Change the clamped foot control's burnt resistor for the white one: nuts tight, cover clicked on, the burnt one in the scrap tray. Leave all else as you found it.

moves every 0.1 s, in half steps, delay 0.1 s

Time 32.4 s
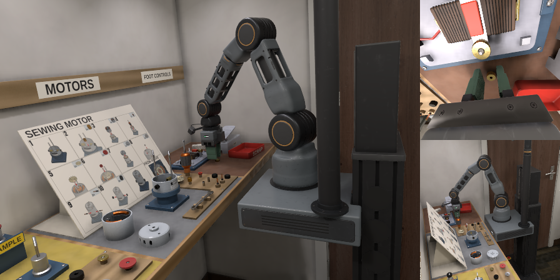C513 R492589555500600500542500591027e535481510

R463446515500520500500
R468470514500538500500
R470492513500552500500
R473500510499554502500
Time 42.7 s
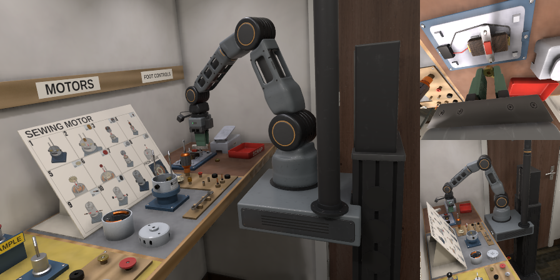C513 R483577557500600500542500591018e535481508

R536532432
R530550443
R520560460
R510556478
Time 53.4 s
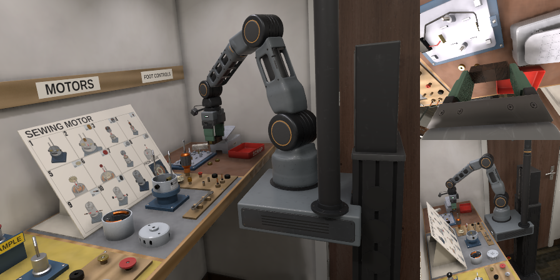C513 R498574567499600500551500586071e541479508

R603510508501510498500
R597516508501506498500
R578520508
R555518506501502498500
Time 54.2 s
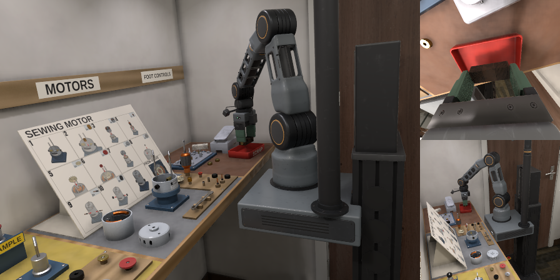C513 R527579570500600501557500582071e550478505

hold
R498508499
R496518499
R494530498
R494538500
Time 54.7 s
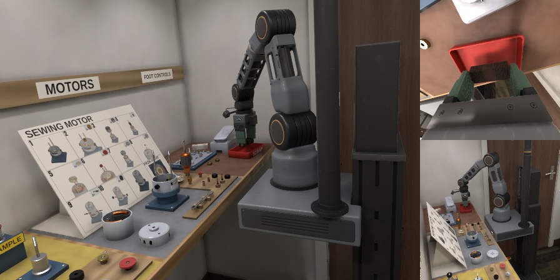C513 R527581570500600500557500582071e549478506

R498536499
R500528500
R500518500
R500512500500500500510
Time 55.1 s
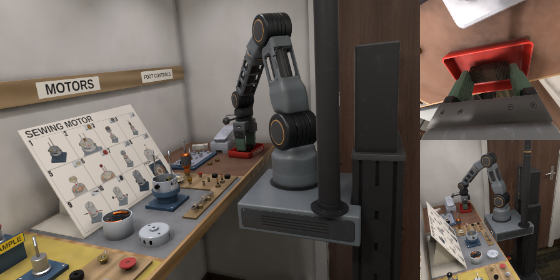C513 R526588569500600500557500582071e548479511

R500506500500500500509
hold
hold
hold
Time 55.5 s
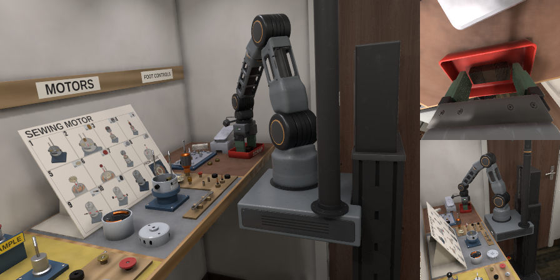C513 R526590570500600500557500582081e547480512

hold
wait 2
R500484500
R500464500
R500434500
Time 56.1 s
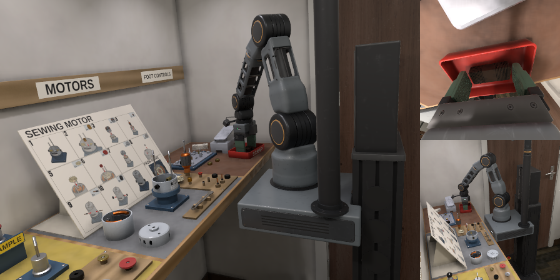C513 R526589570500600500557500582080e547479511

R498412499498500499508
R492414506500504500500
R483432513500508500500
R461462533498522499500
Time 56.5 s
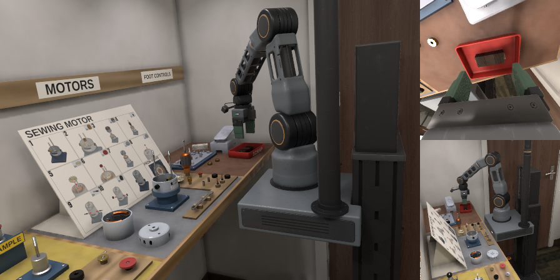C513 R526573570500600501558500581080e551477502

R439484553497538501500
R424498567499546502500
R416498570502548501500
R414498572500550500500
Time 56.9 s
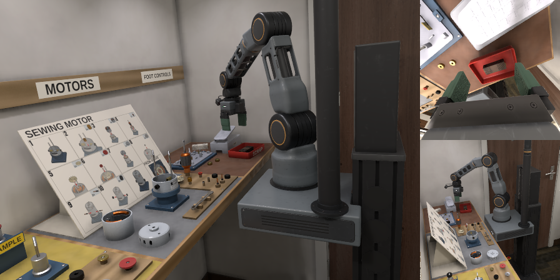C513 R514567580500600500575500566088e546479510

R413500574500550500500
R415502574501550503500
R416502572501550503500
R416502570502550501500
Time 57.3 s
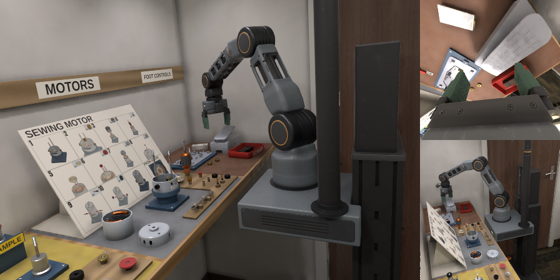C513 R496567594500600500594500535088e536488525

R421504568500546500500
R437518552501534503500
R458534536501522503500
R476548521502510501500
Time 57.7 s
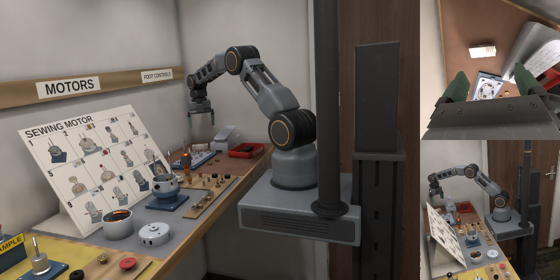C513 R480569607500600499600500504088e525501537

R487556512
R494542506500500500500
R497520501
R500506500
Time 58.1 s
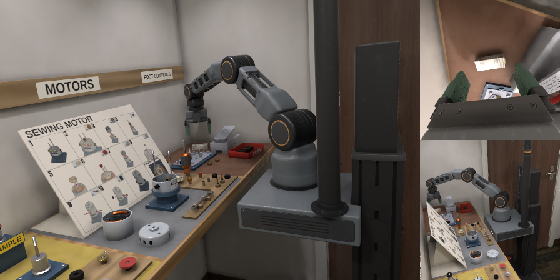C513 R477579610500600500600500499088e522507541

R500502500
hold
hold
R500516494500502500497
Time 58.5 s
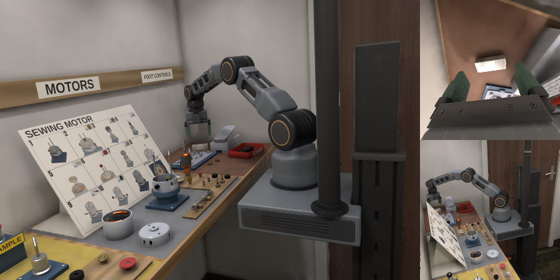C513 R477580611500600500600500499088e522508542

R500532489
R500546489500502500500
R500548494
R501536498
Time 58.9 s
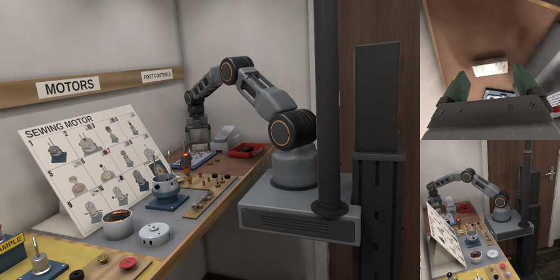C513 R477587609500600500600500498085e521508541

R500520500
hold
hold
R500498500500500500481
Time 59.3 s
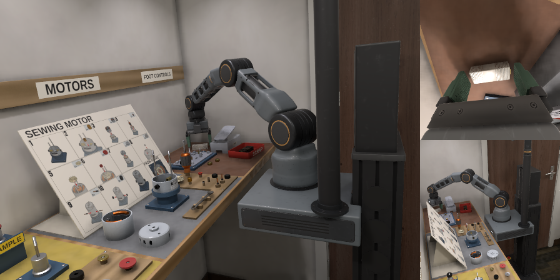C513 R477591609500600500600500498085e521509542

hold
hold
R500500500
hold
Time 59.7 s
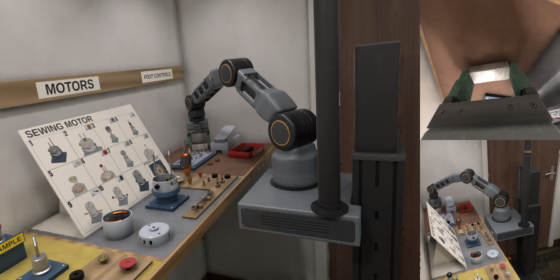C513 R477590609500600500600500498072e521509542

hold
R500500500500500500493
R500500500500500500504
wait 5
R501484498
R499466496
R499440478
R497428459500498500500
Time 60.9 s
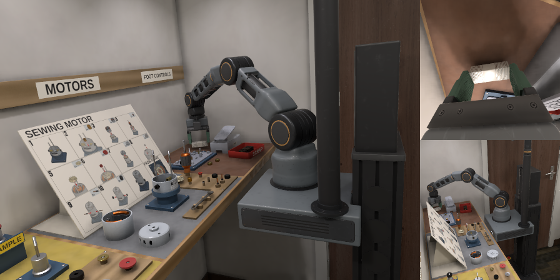C513 R477586608500600500600500498071e521508541

R497438442500484500500
R495462435500466500500
R494484432500450500500
R494494432500442500500
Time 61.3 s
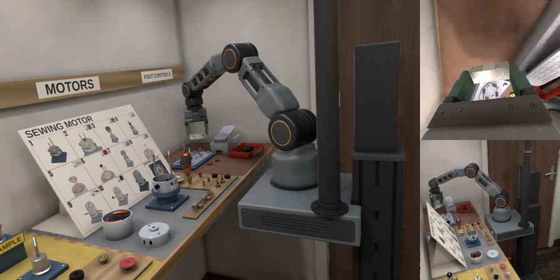C513 R476575596500600501599500514071e524497532

R494498432498438499500
R495500430498438499500
R495500430500438500500
R495500430500438500500
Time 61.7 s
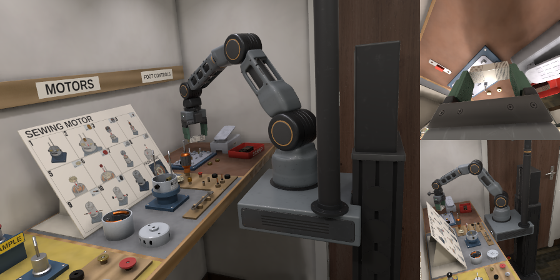C513 R475575581500600500583500556071e526490523

R494500432501438498500
R494502437500442500500
R496506450500454500500
R497514467498468499500
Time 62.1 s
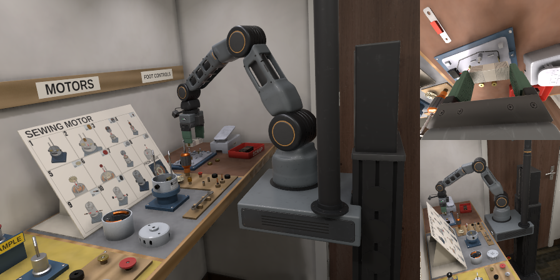C513 R474575568500600500552500585071e528486515

R498532482498482499500
R499542491
R501534498
R500518500
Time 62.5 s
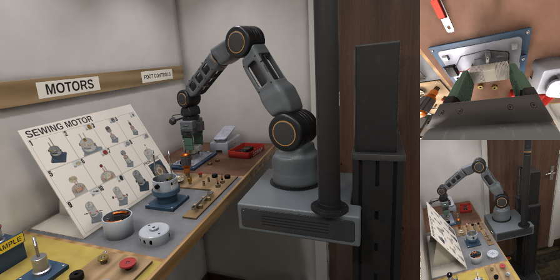C513 R473582564500600500542500591071e527486515

hold
hold
hold
R500502500500500506500
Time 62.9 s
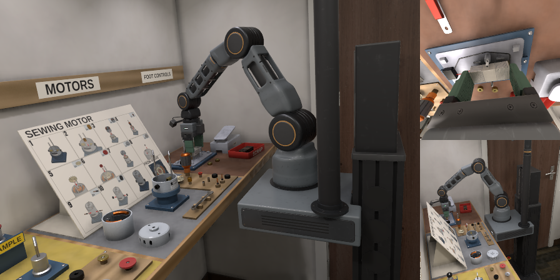C513 R473583564500600500542500591071e527486515

R500506500499500516500
R500508500497500527500
R502506501500500525500
R506504502501500515500
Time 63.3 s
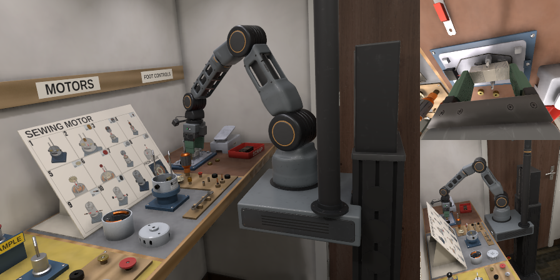C513 R473584564486599498542507591071e529485515

R510504501501500503500
R506504502501500490500
R501506503502500482500
R499508502501502479500
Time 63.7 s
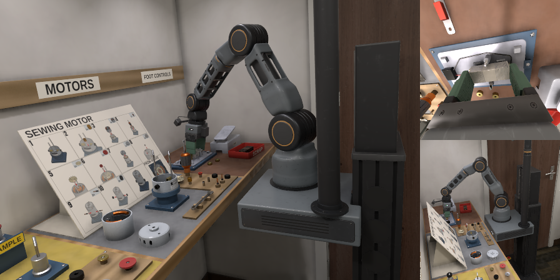C513 R474585564487599499542506591071e530485515

R497508501500500481500
R496508501501500484500
hold
hold
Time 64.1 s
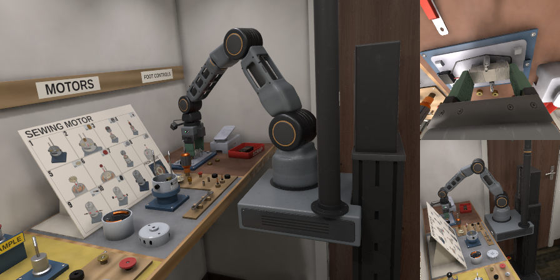C513 R474586564500600500542500591071e526487516

R497504501500500500500
hold
hold
R500500500500500500500
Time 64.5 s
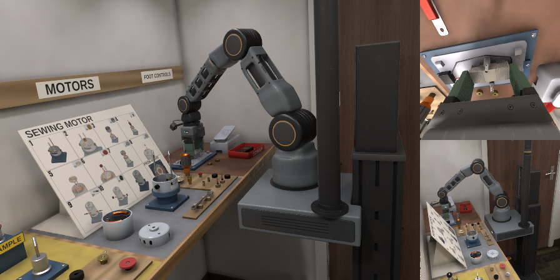C513 R473586564500600500542500591071e525488517

hold
hold
hold
R500500500500500500510
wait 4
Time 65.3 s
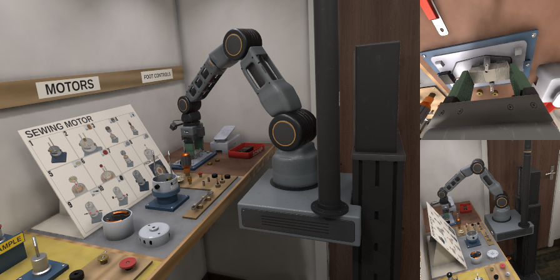C513 R473586564500600500542500591076e525488517

hold
hold
R500492500
R498480499500500500460
R496466499500500500460
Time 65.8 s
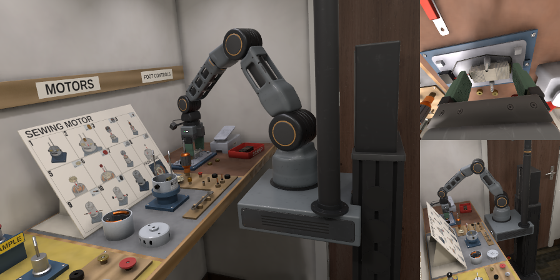C513 R473585564500600500542500591081e525487516

R492458499500500500460
R473466499
R448484497500500500460
R423498497500500500460
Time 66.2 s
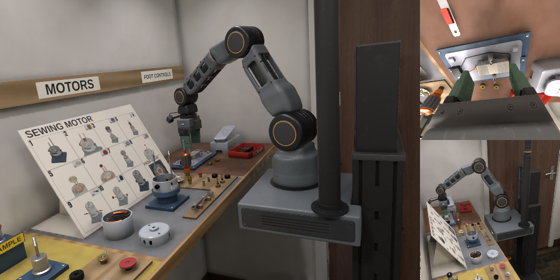C513 R469578564500600500542500591066e527486515

R406502495500500500464
R405504494
R410506496
R429512498
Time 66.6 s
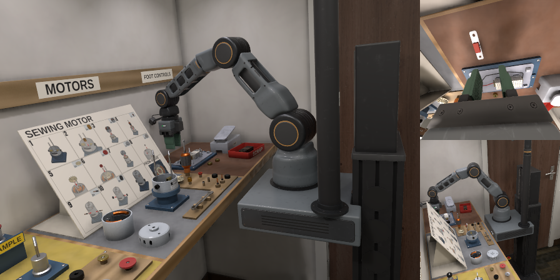C513 R451579563500600500542500591030e516493517

R448520497
R469520498
R485512499
R496504501
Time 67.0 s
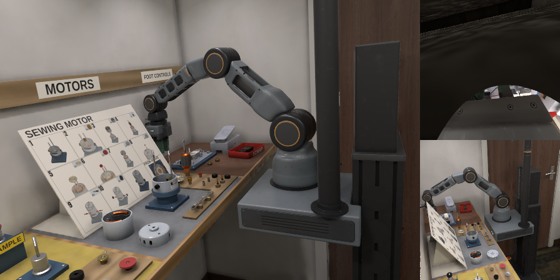C513 R441582562500600500542500591026e508500519

hold
hold
hold
R505514498
R510530497
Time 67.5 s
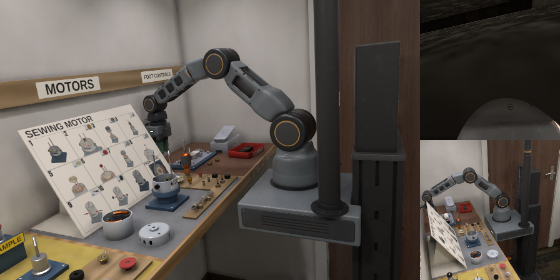C513 R441583562500600500542500591026e508500519

R510544495
R508548496
R503536497
R500518500
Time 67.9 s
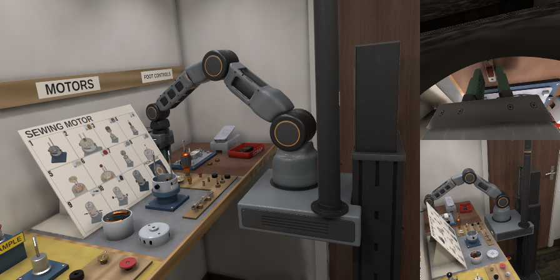C513 R443592561500600500542500591026e507502520

hold
hold
R500500500500500500482
hold
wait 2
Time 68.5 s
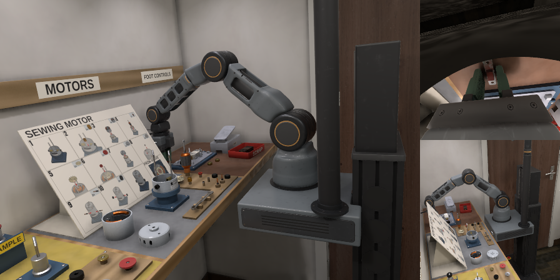C513 R442593561500600500542500591026e506502521

hold
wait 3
R502500501500500500496
hold
R500500500
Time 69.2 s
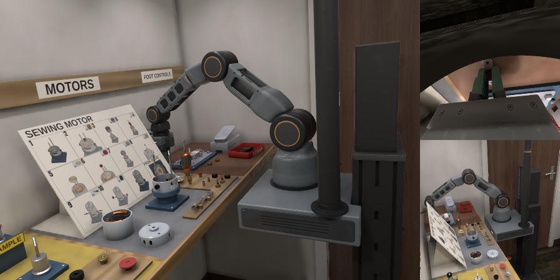C513 R443593561500600500542500591011e506502521

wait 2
R502484501
R504466499
R516442501
R533428503
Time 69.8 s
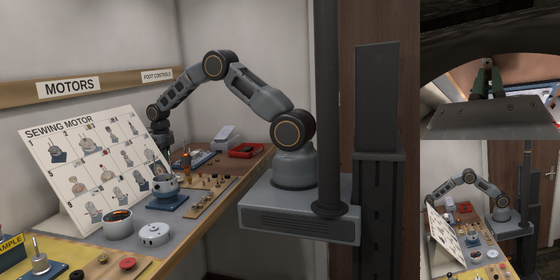C513 R443590561500600500542500591011e507501520

R556440504
R576466505
R593488507
R599498509
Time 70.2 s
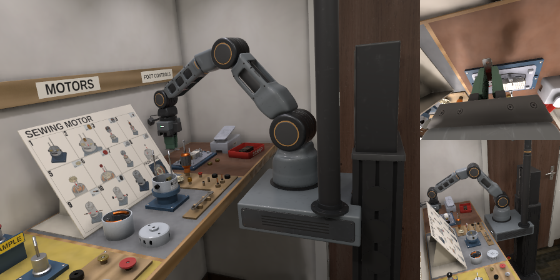C513 R453578562499600500542500591011e517492517

R587504507
R566504506
R537502502
R516500501
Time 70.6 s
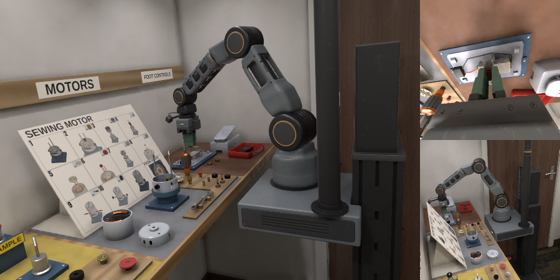C513 R471578564499600500542500591011e527486514

hold
hold
R500500500
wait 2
R500502500
R497506501
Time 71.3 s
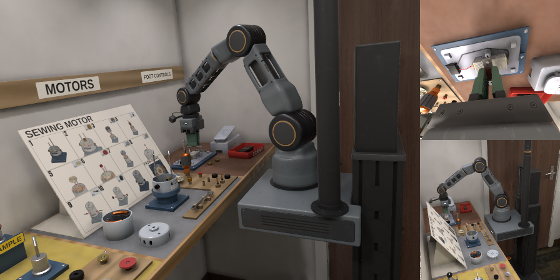C513 R473578564500600500542500591011e528485514

R497512501
R500518500
R500524500
R500528500
